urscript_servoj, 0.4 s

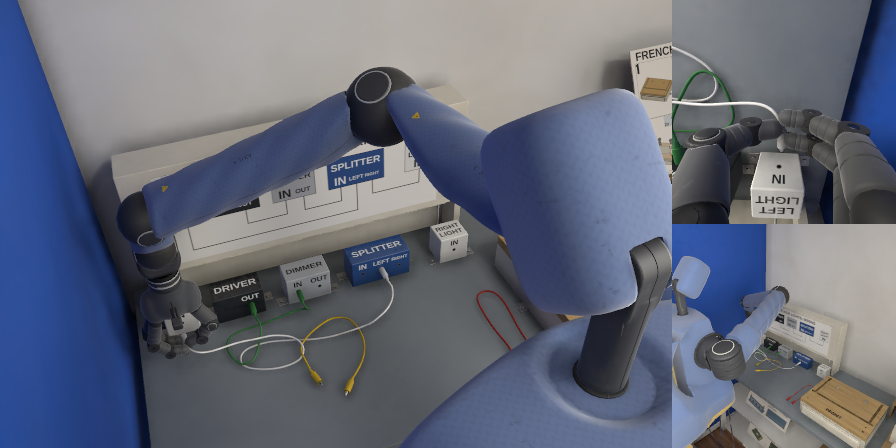R joints 102 -12 -117 73 -65 20 92, 758 294 42, 0 0 -100, 10 100 0, 0, tips 0 -13 159, 15 3 159, -15 11 160. Torso joints 631. Base. Camera -168 310 1030, 73 -28 -63, -40 -91 -6
servoj([1.7852, -0.2094, -2.0381, 1.2785, -1.1297, 0.3420, 1.6128])
rq_move(255)
set_thumb([0.000, -0.013, 0.159])
set_index([0.015, 0.003, 0.159])
set_middle([-0.015, 0.011, 0.160])
set_torso([0.631])
set_base([0.000, 0.000, 0.0000])

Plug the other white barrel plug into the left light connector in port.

servoj([1.7916, -0.2110, -2.0547, 1.2803, -1.1150, 0.3280, 1.5649])
set_thumb([0.000, 0.002, 0.149])
set_index([0.015, -0.008, 0.152])
set_middle([-0.015, -0.003, 0.152])
set_base([0.000, 0.000, -0.0001])
